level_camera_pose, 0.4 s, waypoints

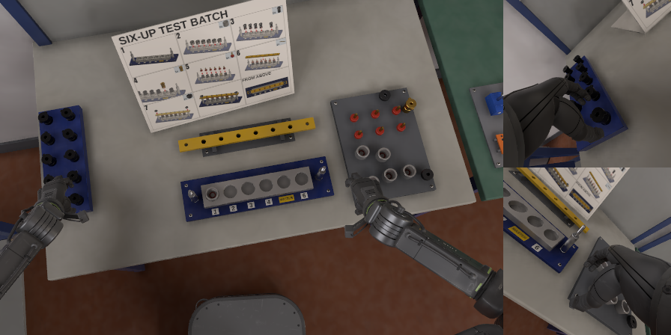R 251 1094 208, -1 100 -1, -19 0 98, 58, tips 12 4 105, 20 75 106, 6 75 106, -8 34 55, -18 33 50. L -459 1106 211, 0 100 0, 29 0 -96, 51, tips 13 -7 104, 20 -71 105, 5 -72 105, -8 -33 56, -18 -33 50. Base. Camera 1170, 0 97 25, 100 0 0
R563774302499600499481500598058t500500500i500500500m500500500r500500500l500500500 L385777303500600500529500404051t500500500i500500500m500500500r500500500l500500500 B500500500

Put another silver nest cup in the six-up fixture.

R599776321500600500482500598058l501500499 L385777303499600500529500404051m500501500r500499499l501501499
